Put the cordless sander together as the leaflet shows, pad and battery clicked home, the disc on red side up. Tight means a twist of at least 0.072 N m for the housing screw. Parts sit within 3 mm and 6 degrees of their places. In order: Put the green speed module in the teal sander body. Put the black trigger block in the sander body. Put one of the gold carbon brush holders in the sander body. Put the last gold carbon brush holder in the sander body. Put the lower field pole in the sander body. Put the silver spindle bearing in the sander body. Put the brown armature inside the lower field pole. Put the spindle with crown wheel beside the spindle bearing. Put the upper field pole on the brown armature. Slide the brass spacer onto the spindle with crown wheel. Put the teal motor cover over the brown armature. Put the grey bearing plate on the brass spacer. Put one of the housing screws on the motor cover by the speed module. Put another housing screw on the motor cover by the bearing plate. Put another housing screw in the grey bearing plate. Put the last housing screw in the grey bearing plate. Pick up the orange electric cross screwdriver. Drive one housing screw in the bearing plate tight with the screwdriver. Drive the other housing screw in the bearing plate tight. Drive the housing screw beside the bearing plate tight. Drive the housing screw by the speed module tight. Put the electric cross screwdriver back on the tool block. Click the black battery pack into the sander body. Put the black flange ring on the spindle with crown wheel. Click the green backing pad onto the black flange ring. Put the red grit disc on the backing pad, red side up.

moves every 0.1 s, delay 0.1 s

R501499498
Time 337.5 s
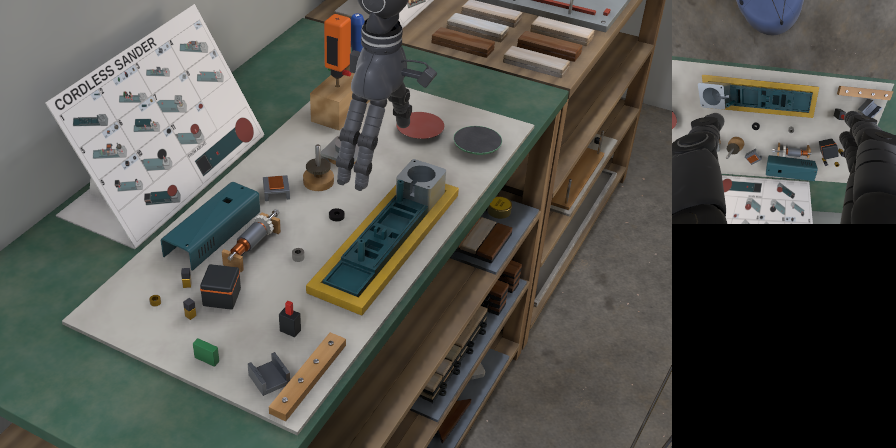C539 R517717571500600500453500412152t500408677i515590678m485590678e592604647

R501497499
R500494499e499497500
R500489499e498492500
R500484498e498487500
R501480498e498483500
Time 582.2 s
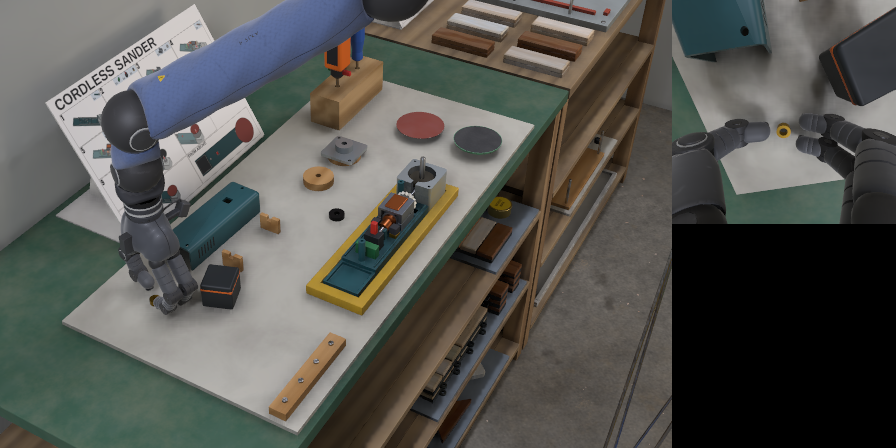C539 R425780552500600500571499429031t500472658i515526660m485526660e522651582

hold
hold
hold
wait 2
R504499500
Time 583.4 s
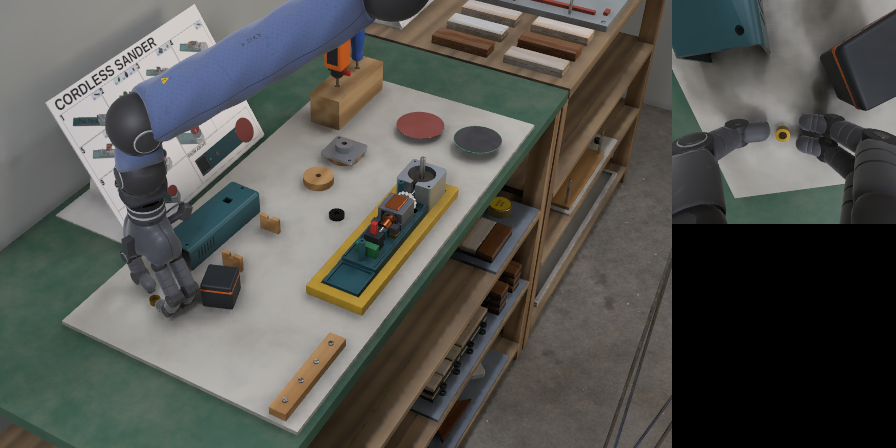C539 R425781552500600499571499429031t500472658i515526660m485526660e522651583

Rt500504500i500496500m500495500
hold
Rt500504500i500496500m500495500
Rt500503500i500496500m500495500
Rt500503500i500496500m500495500
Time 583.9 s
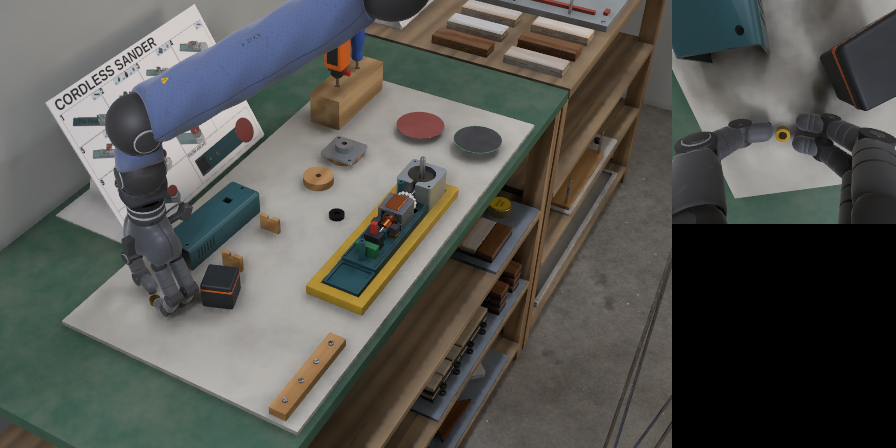C539 R426781552500600499571499429022t500477658i515522660m485520660e522651583

Rt500503500i500496500m500495500
Rt500503500i500496500m500495500
Rt500504500i500496500m500495500
Rt500504500i500496500m500495500
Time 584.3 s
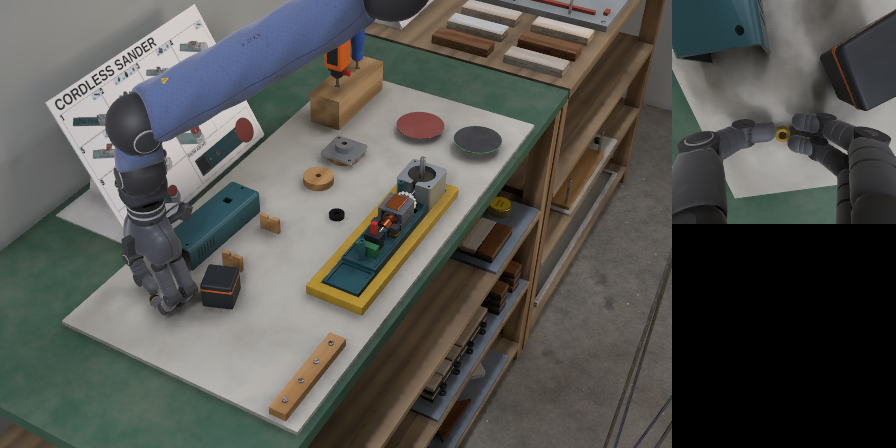C539 R425781552500600499571499429014t500480659i515518660m485515660e522651583

Rt500501500i500496500m500499500
Rt500499499i500496500m500500499
Rt500499499i500496500m500500499
Ri500496501
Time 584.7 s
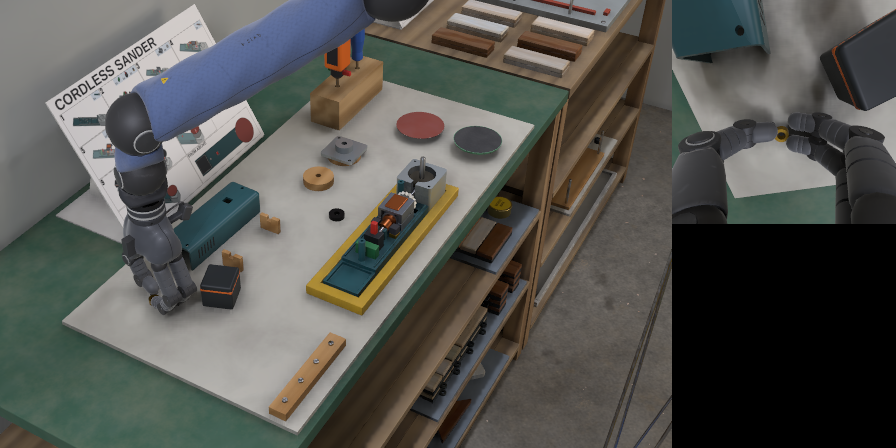C539 R426781552500600499571499429010t500480658i515512660m485514660e522651583

Ri500496500
Ri500495500
Rt500503499i500500499m500498499
Rt500504500i500498500m500497500
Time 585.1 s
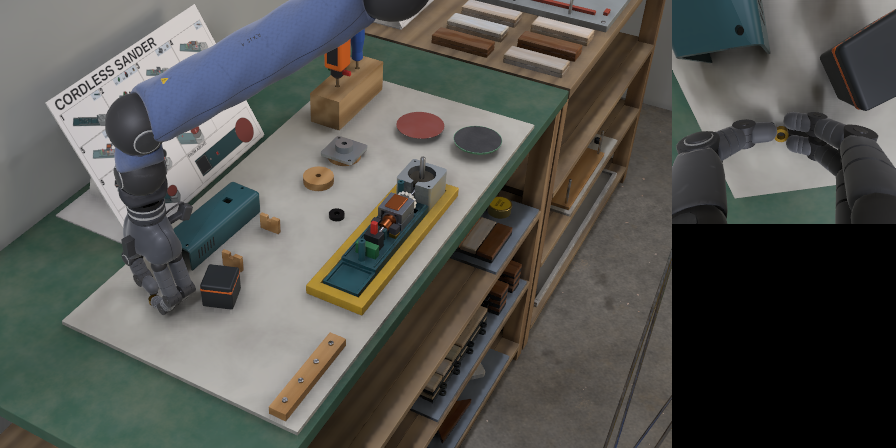C539 R426781552500600499571499429008t500480658i515508660m485514660e522651583

Rt500501500i500500501m500500501
Rt500502499i500498500m500498499
Rt500504498i500497499m500496498
hold
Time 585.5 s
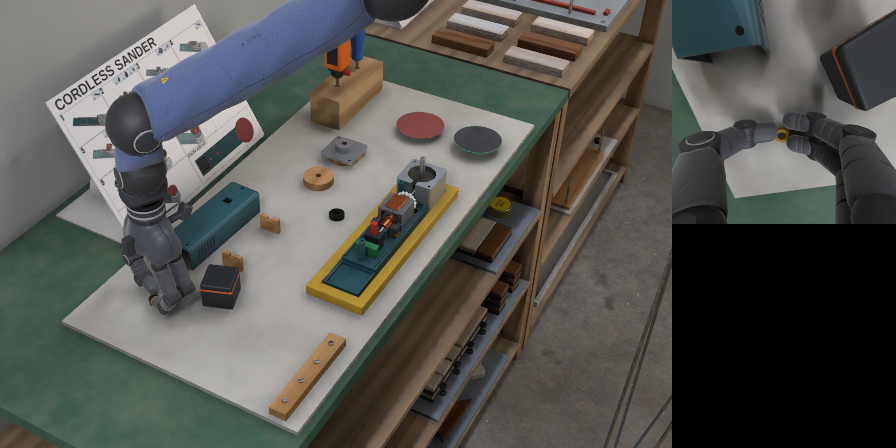C539 R425781552500600499571499429007t500481659i515507660m485514661e522651583

Ri500497499m500495498
Rt500505498
hold
Rm500495497
R503497499
R503496499
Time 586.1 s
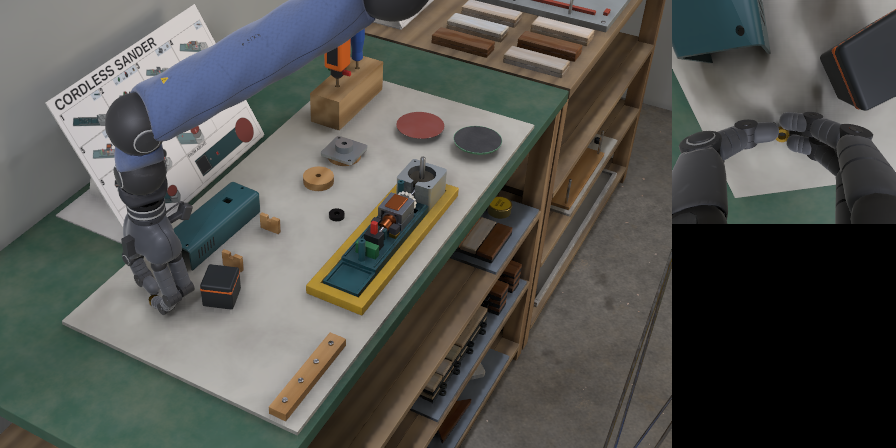C539 R426781552500600499571499429004t500482659i515504659m485515661e522651583

R502492500
R502489500
R502489500
R503494499
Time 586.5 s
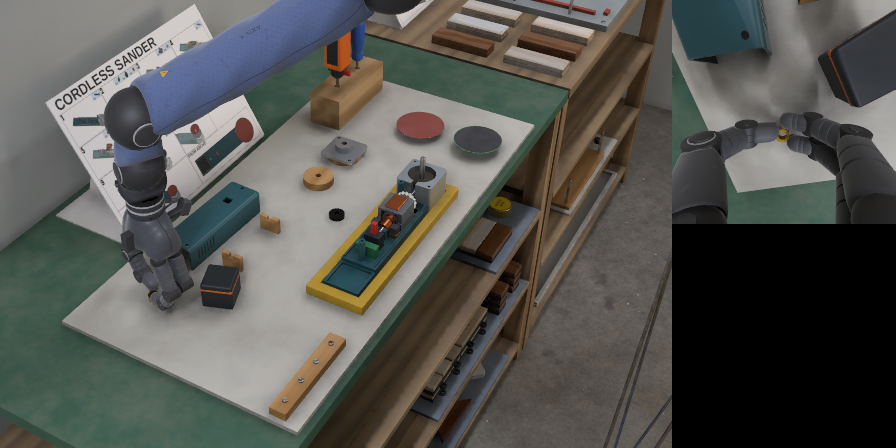C539 R425778552500600500571500429004t500482659i515504659m485515661e521649586

hold
hold
hold
R507487502e498491507
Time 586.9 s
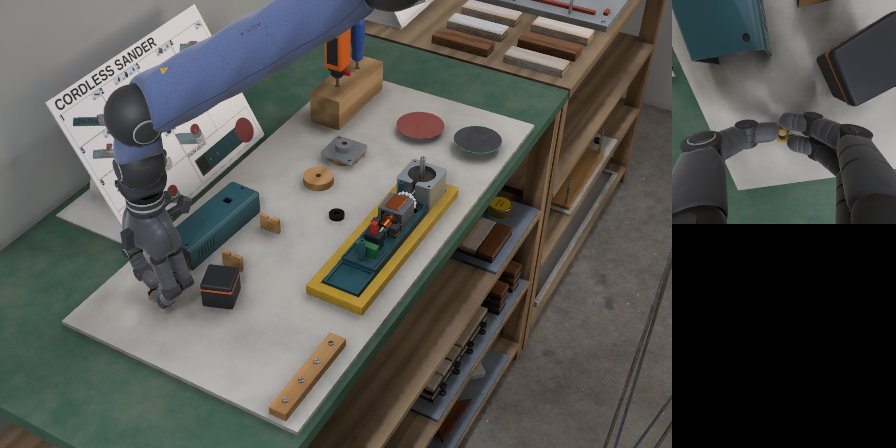C539 R426778552500600499571500429004t500482659i515504659m485515661e521649586

R514476506
R524473514
R535479519499500499500
R542483523
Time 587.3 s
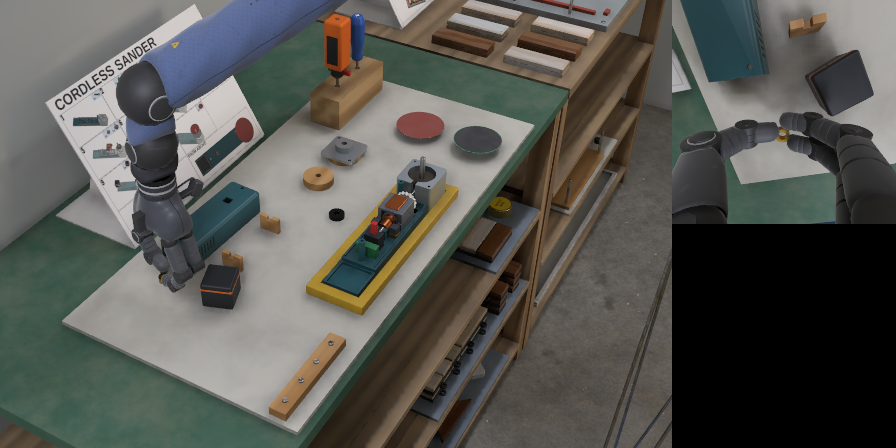C539 R434769557500600500571500429004t500483659i515504659m485515661e522640607

R548487526
R552490528
R554492530
R554491529e524494555
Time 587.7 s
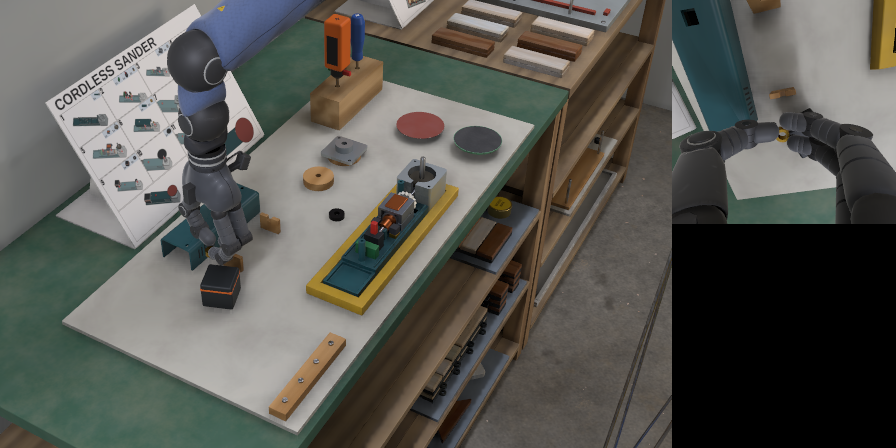C539 R454764568499600499571500430004t500483659i515504659m485515661e531636634

R554491530e526492553
R553491530e528494550
R554492530e530496548
R554491529e532496546
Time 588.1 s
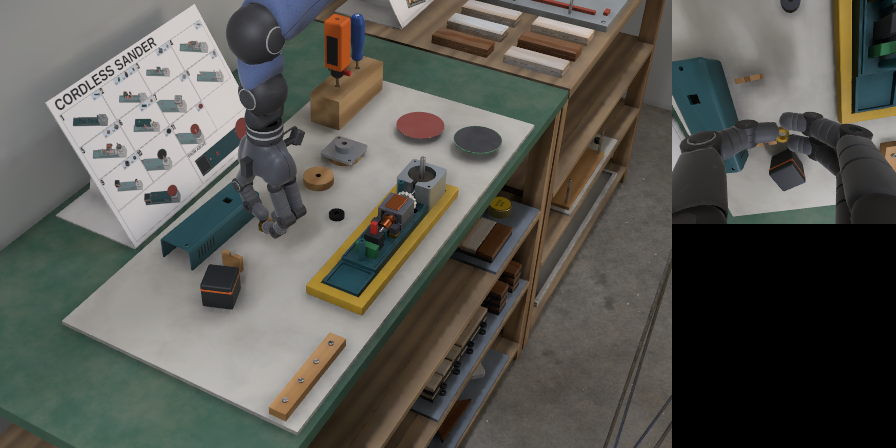C539 R473761580499600499571500430004t500483659i515504659m485515661e540634652

R553492530499500499500e534496545
R554491531e536495544
R554491530e537496541
R553491529t500503499m500493497e538495539
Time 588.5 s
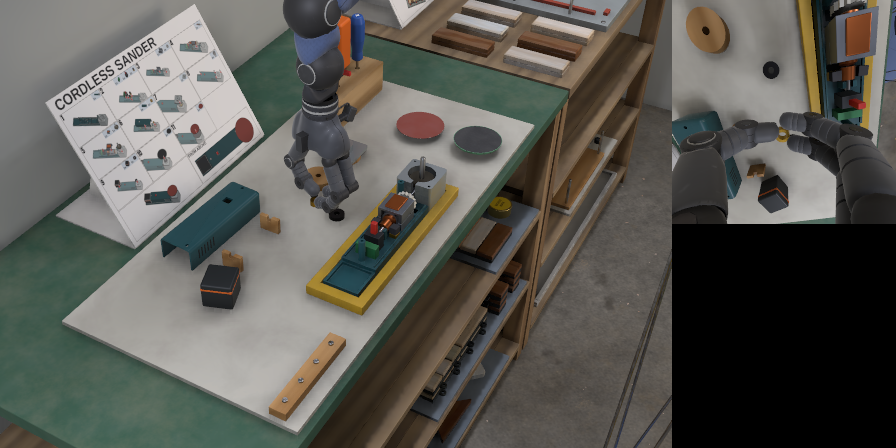C539 R495758593499600499571500430004t500483659i515504659m485515661e554631671

R553491530e540493538
R554491530
R553491529
R553492529
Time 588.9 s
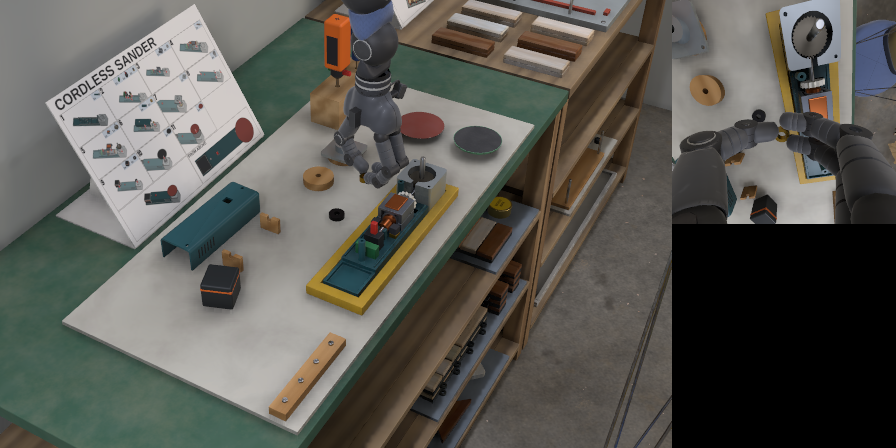C539 R519754607499600499571500430005t500482660i515504659m485514661e576628691

R553491529
R546493525
R531498517e531498517
R517502508e516497509
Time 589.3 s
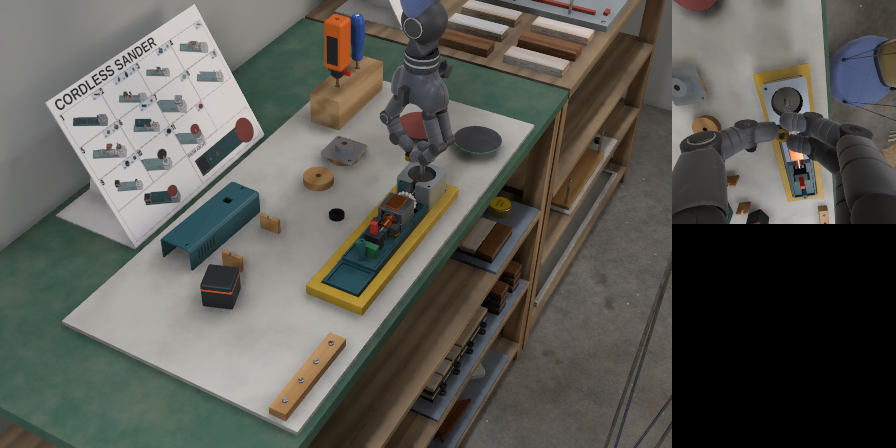C539 R537752617499600498571500430005t500482660i515504659m485514661e591627701

R506502502500500499500e506498503
Re504502502
hold
hold
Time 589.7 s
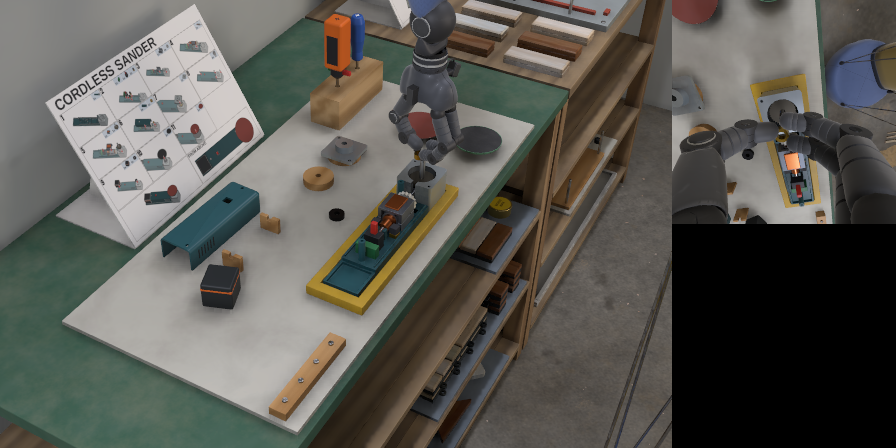C539 R539753619500600498571499430005t500482660i515504659m485514661e595626703

R504499502
R507500503
R507501503
R504501501
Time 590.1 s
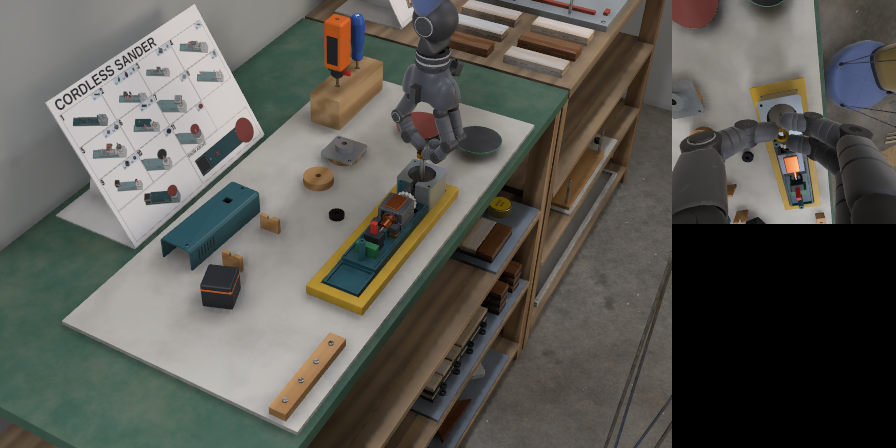C539 R541753620500600498571499430005t500482660i515504659m485514661e596626703

R502500500
hold
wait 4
R499499498
hold
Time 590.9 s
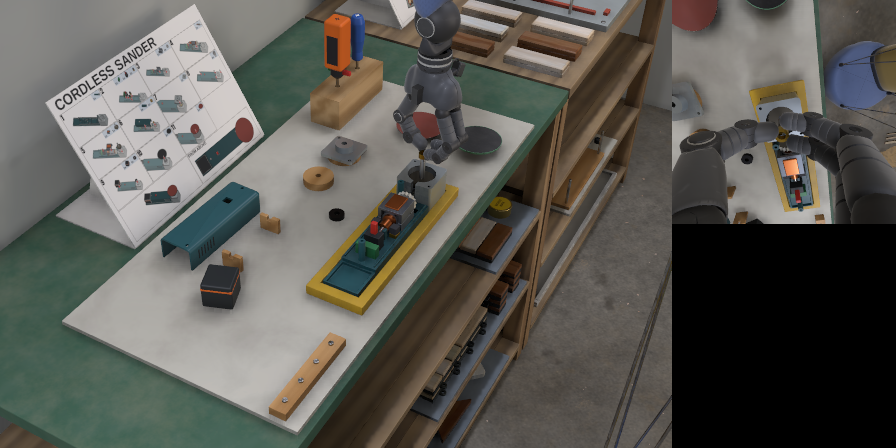C539 R541754620500600498571499430005t500482660i515504659m485514661e597627704

hold
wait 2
R501499499
R501500499
R501501499
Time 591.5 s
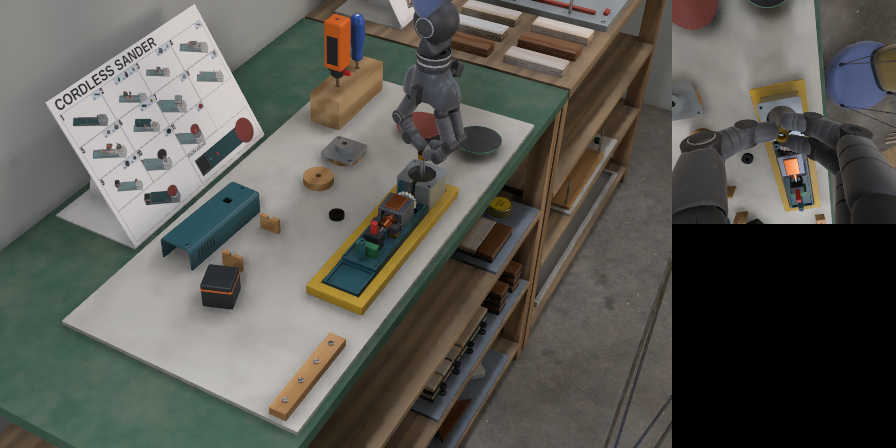C539 R541754620500600498571499430005t500482660i515504659m485514661e597627704

R501501499
R500501499
R500501498
R501501498
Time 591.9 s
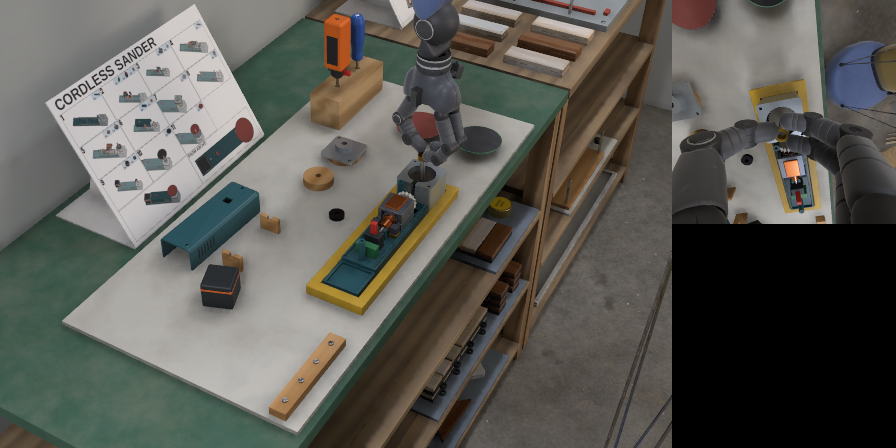C539 R541755620500600498571499430005t500482660i515504659m485514661e596627703

R501501499
R501501499
R501502499
R501503498
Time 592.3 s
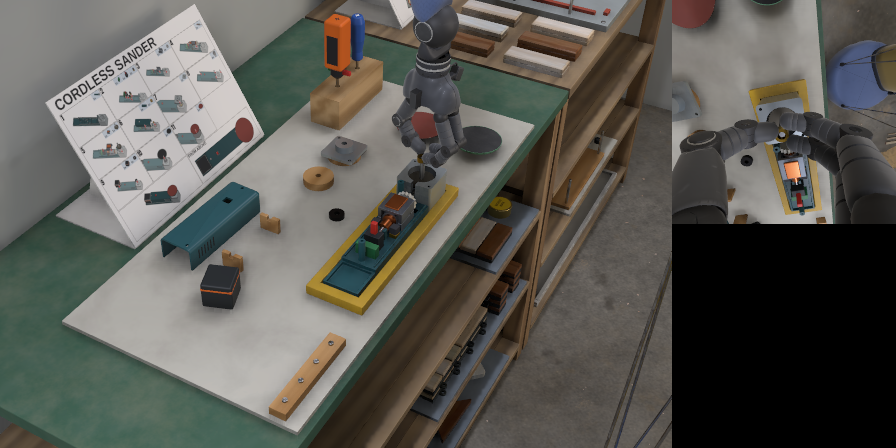C539 R541756620500600498571499430005t500482660i515504659m485514661e596628703

R501504498
R501504499
R501505499
R501505499
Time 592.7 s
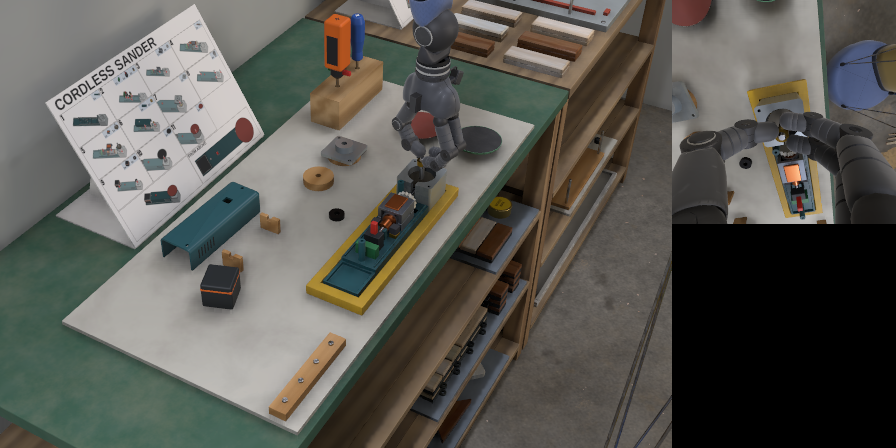C539 R541758620500600498571499430005t500482660i515504659m485514661e596629703

R501504499
R501504499
R501504498
R500505498
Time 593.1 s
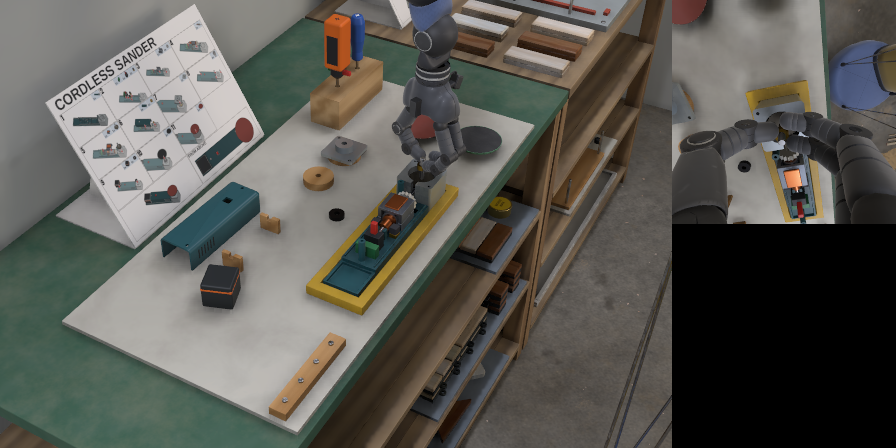C539 R541761620500600498571499430005t500482660i515504659m485514661e596630703

R500505499
R501505499t500504497m500495497
R501503499
R501502499e501499501
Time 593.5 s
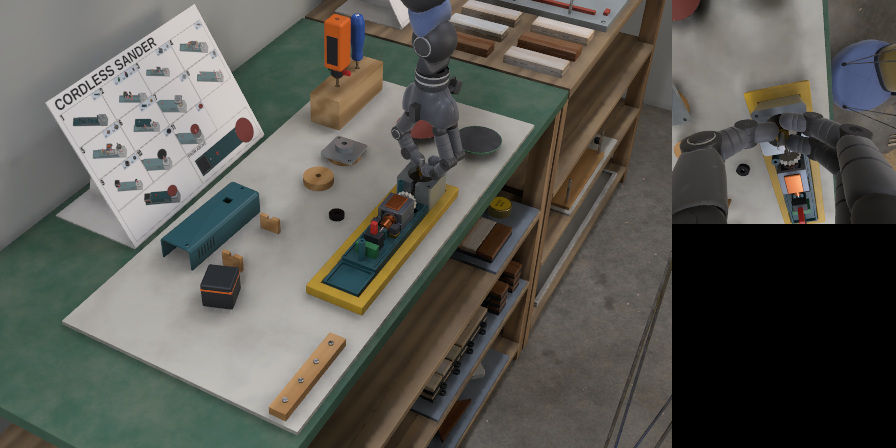C539 R541764620500600498571499430004t500482659i515504659m485514661e596632702

hold
hold
R501499498
hold
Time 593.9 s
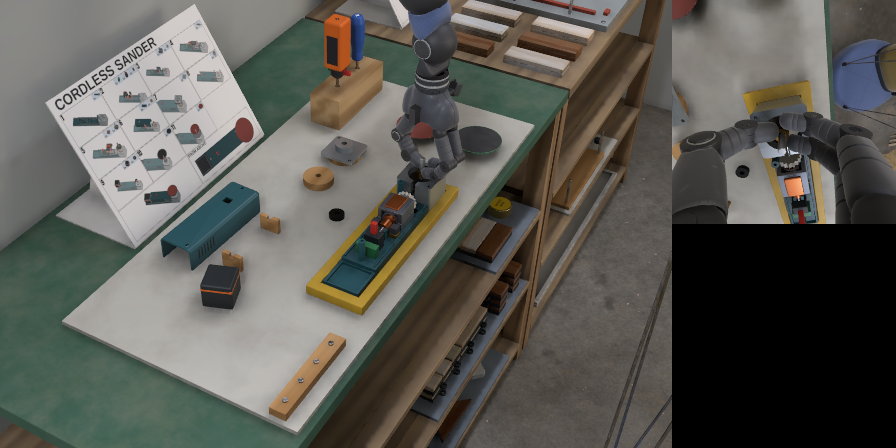C539 R541764620500600498571499430004t500482659i515504659m485515661e595632702

hold
hold
Rt500502499m500497499
Rt500499500m500499500
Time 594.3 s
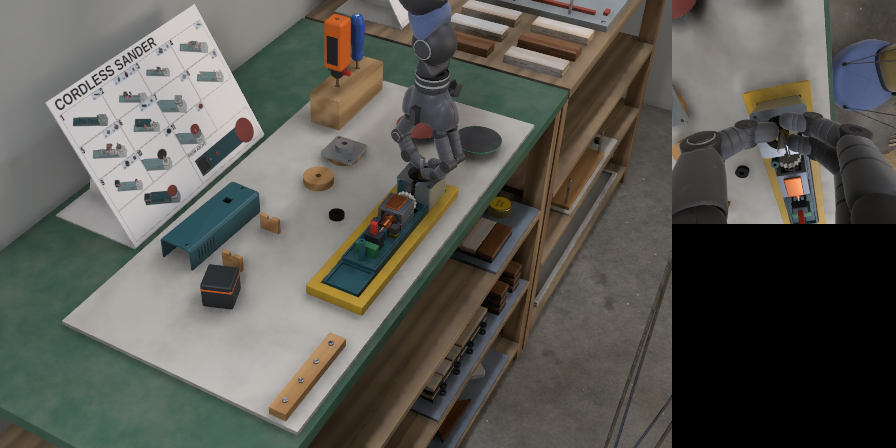C539 R541764620500600498571499430004t500482659i515504659m485515661e595632702

Rt500498500i500502500m500502500
Rt500497500i500503500m500503500
Rt500494500i500510501m500507500
Rt500496500i500515501
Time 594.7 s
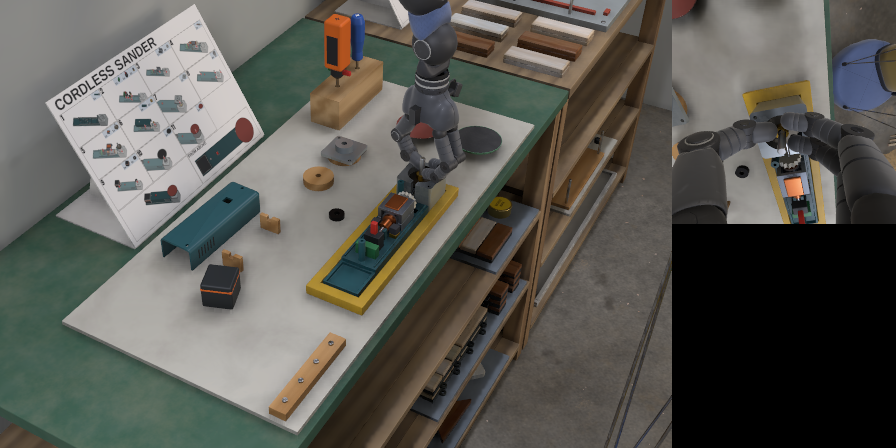C539 R541764620500600498571499430009t500480659i515506659m485517661e595632702

Rt500499500m500503499
hold
hold
hold
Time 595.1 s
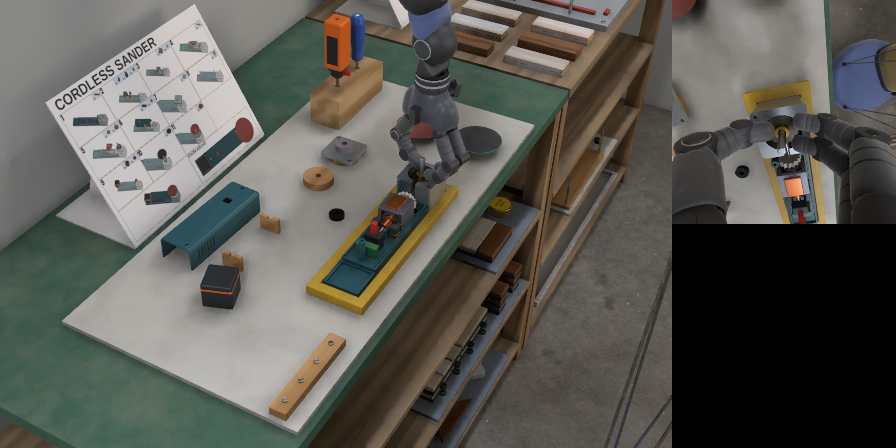C539 R541764620500600498571499430020t500478659i515520660m485520660e595632702

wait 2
R501497499
R501495499
R501492499
R501490499
hold
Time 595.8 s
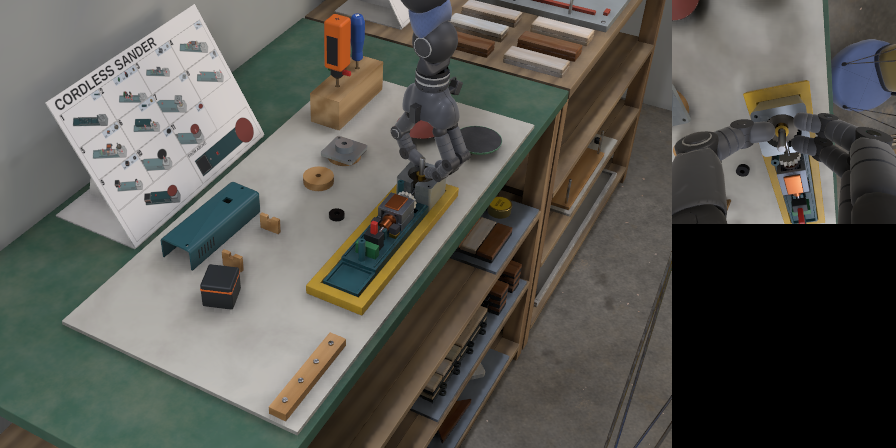C539 R541763620500600498571499430020t500478659i515520660m485520660e596631703

hold
hold
R494487496500503500500t500497500i500504500m500504500
R485476494500508500500t500489500i500512500m500512500
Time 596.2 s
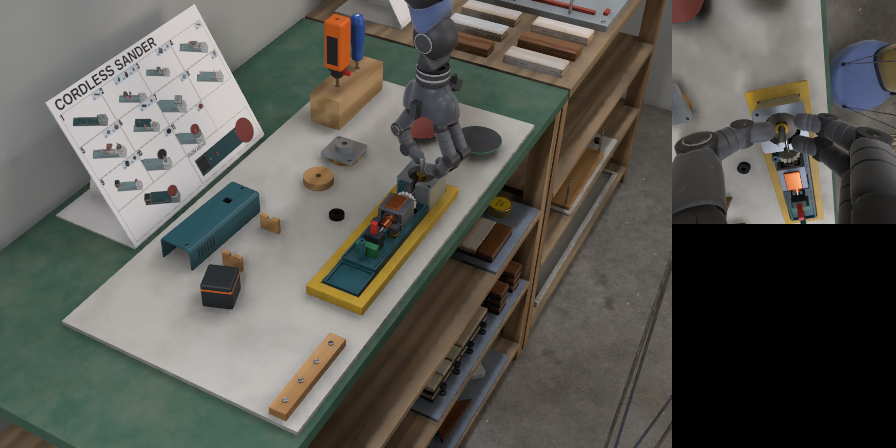C539 R541762620500600498571499430020t500478659i515520660m485520660e596630703

R469476488500518500500t500484505i500520509m500520509
R456483484500529500500t500480515i500520516m500520516e469496483
R450491482500535499500t500483516i500514514e463498479
R451495483501536500500i500507508m500507508
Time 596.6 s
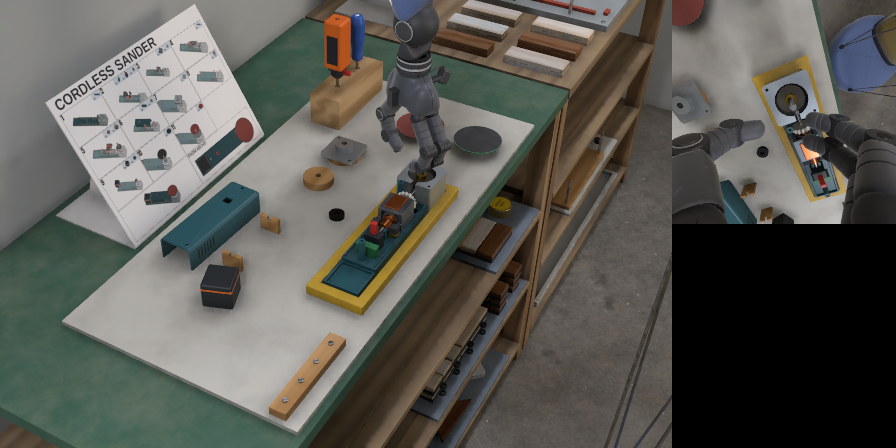C539 R526753616499600498546498411061t500458669i515542672m485542672e584627696

R457499485501536500500i500505504m500505504
R459498485500537500500
R462498486500537500500
R462498486501537501500t500498500e475507479
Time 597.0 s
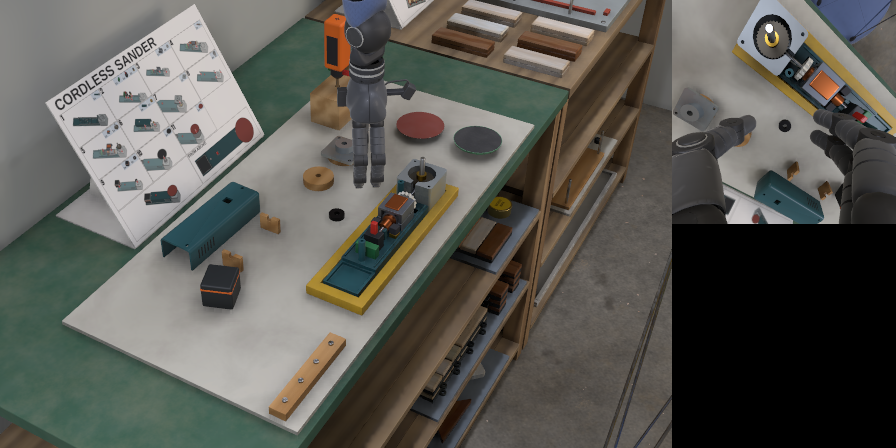C539 R508753610500600498495498400075t500451677i515549678m485549678e571631687

R462499486501537501500t500498500e475507478
R462499486500536500500e475505477
R464499486500536500500e474497476
R464498487501536501500e474495475
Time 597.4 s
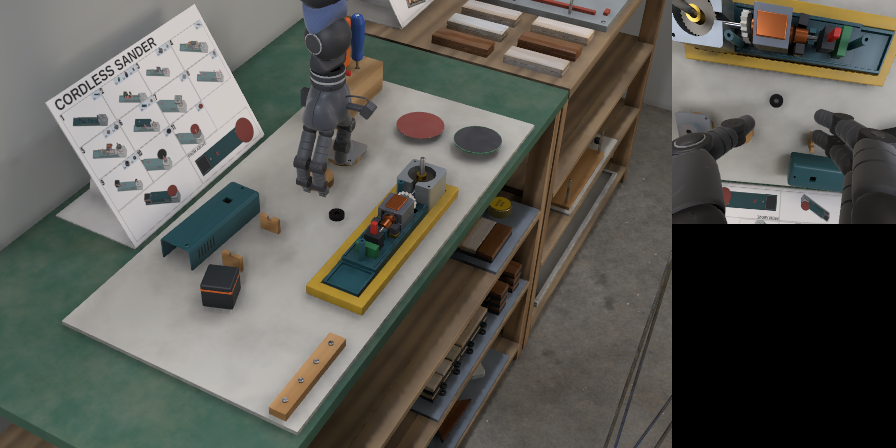C539 R494753605500600499451499413077t500450677i515549678m485549678e563632680

R464498487501537501500e476502475
R464499487500537500500e478508475
R462498486500537500500e475502471
R461498486500536501500e475497470
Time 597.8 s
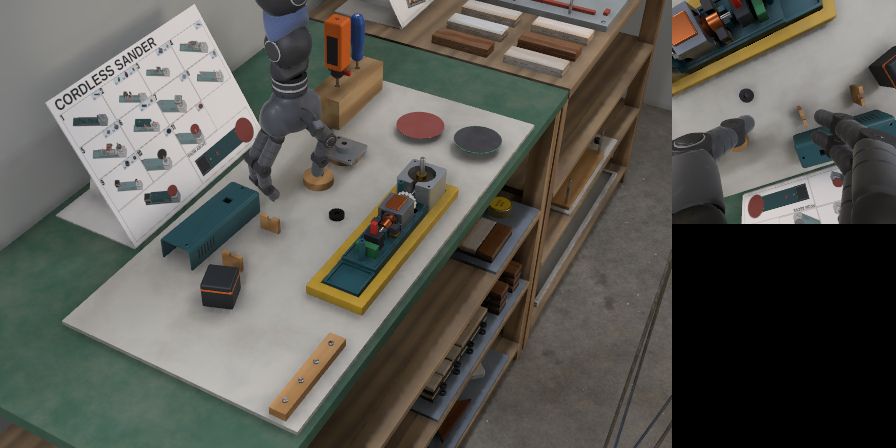C539 R478753600500600500413500450077t500449677i515549678m485549678e553632669

R460498485500536501500e477502469
R459498486500536501500e476509466
R457498485500537500500
R454501484501537501500
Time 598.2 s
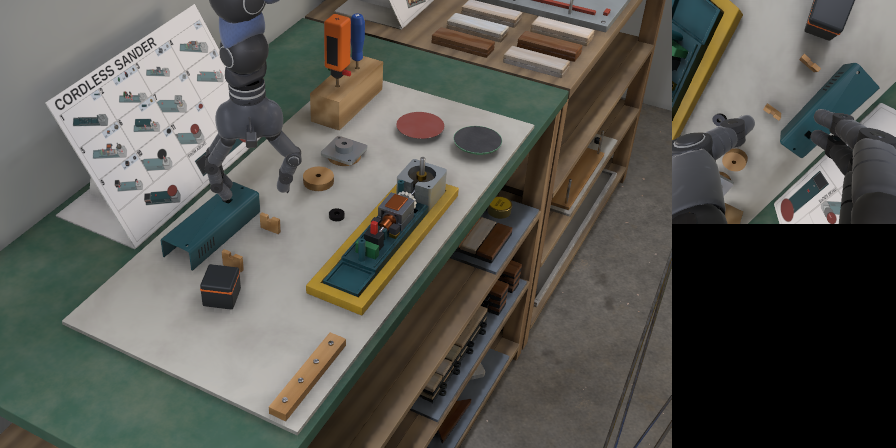C539 R461753594501600499400501500077t500449677i515549678m485549678e542632656

R451508482501535501500
R453516483501530501500
R468521488500519501500
R486520494500508502500
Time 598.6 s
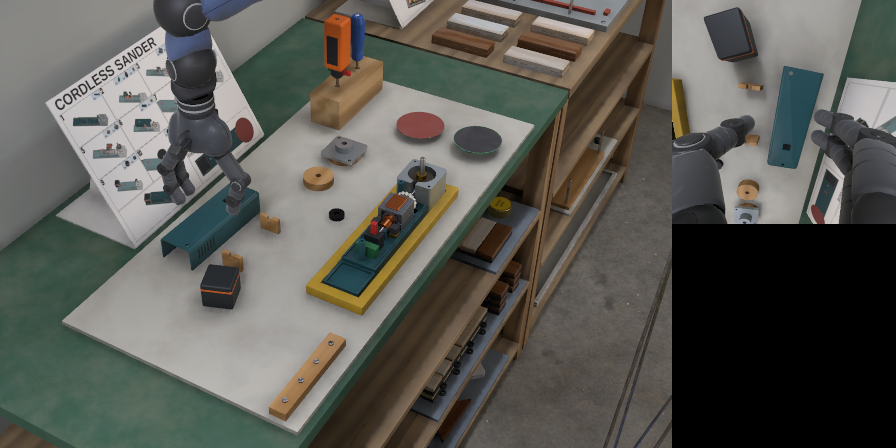C539 R441757588502600499412502548077t500449677i515549678m485549678e532639636

R498512499501502502500
Re498502494
hold
hold
